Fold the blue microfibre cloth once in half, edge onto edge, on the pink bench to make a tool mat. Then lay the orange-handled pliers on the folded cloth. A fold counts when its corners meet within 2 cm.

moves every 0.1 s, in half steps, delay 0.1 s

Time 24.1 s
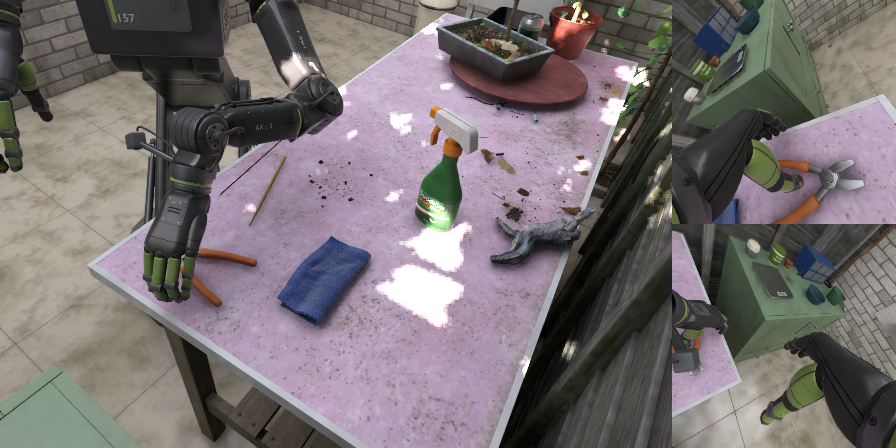C544 R400594381500600500505500400096t515488623i521606624m504606625r487607622l472604602e328566429 L443644367500600500531500595075t515498624i521409625m504408625r488408622l472406608e496615449

hold
hold
L507498514i500499500r500499500
L515498529
L524500542
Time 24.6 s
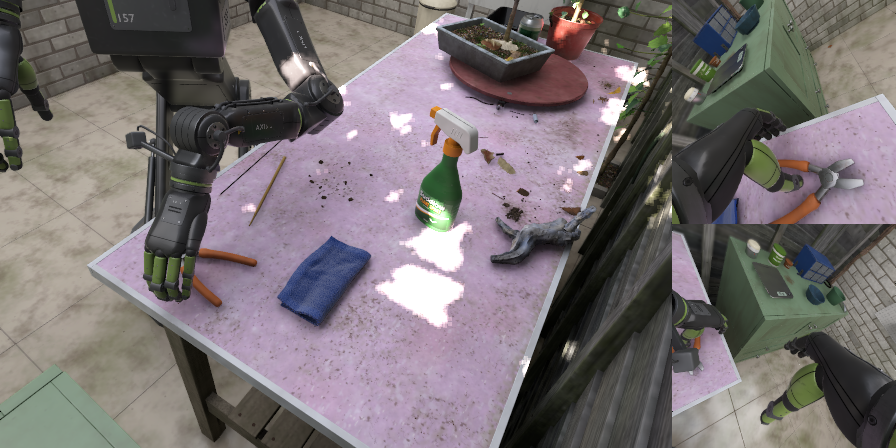C544 R400594382500600500505500400096t515488623i521606624m504606625r487607622l472604602e328566429 L444644368500600500531500595075t515498624i521408625m504408625r488408622l472406608e497615450

L528500551502498501500
L526500546
L518500531
L508500515
L502498507
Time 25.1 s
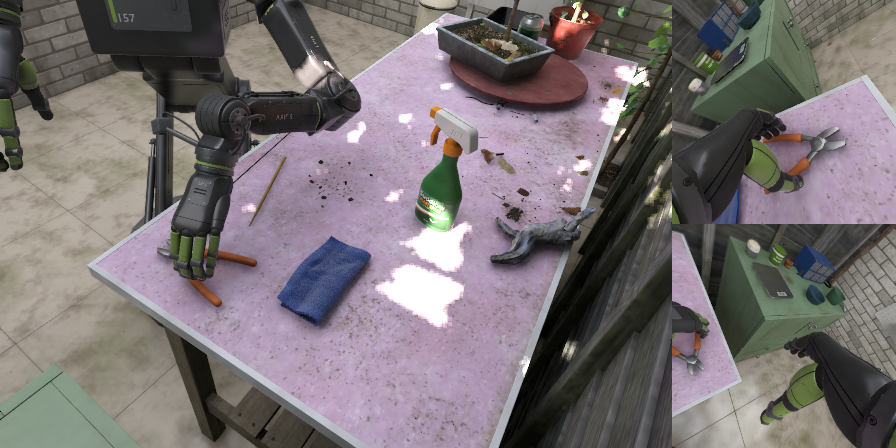C544 R400594382499600500505500400096t515488623i521606624m504606625r487607622l472604602e328566429 L450645379499600500530500595076t515498624i521408625m504408625r488408622l472406608e506617458

hold
hold
L498498499500506500500t500505500i500496500m500495500r500495500l500496498
L495498496500512500500t500510500i500490500m500490500r500491500l500492496
L494496495500518500500r500491500
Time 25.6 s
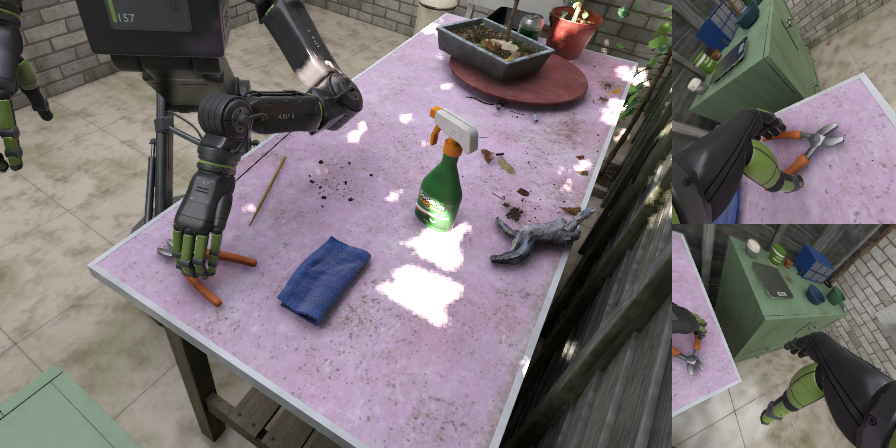C544 R400594382499600500505500400096t515488623i521606624m504606625r487607622l472604602e328566429 L451645380500600500531500595078t515499624i521407625m504407625r488406622l472406607e506617458

L491496495498522499500
L493498496498520499500
L494498498500514500500
hold
hold
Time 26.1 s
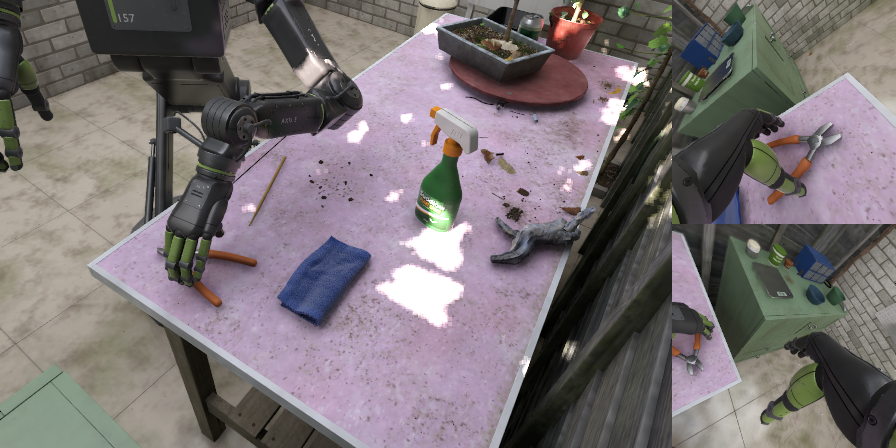C544 R400594382499600500505500400096t515488623i521606624m504606625r487607622l472604602e328566429 L449645378500600500547500588096t515508624i521398625m504398625r487398622l473401605e506616457

hold
L499508502499504502500
L498518499499508502500e502500501
L498522499500508500500
L498520499
